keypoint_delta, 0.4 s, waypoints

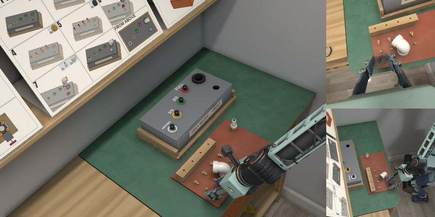R 65 1013 630, -41 85 34, 63 0 77, 44. Base. Camera 1871, -7 71 70, 100 10 0

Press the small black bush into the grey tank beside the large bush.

R499513501 B500500500
